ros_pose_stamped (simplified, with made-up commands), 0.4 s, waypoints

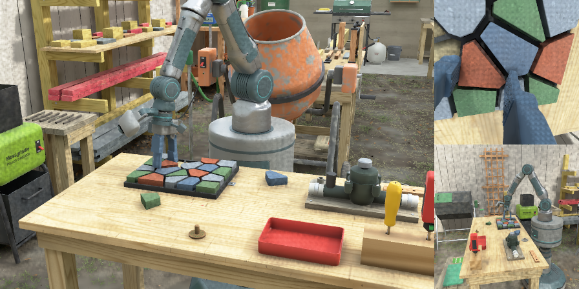R 393 -294 46, 16 -10 -98, 85 -50 19, 62. Base. Camera 1851 46 625, -94 -9 -33, -10 100 -1
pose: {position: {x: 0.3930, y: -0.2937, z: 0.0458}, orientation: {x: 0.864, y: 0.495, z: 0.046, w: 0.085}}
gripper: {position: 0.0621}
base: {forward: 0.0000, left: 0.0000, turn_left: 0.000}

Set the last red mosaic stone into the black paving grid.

pose: {position: {x: 0.3935, y: -0.2936, z: 0.0456}, orientation: {x: 0.864, y: 0.495, z: 0.046, w: 0.085}}
gripper: {position: 0.0771}
base: {forward: -0.0001, left: -0.0002, turn_left: 0.000}
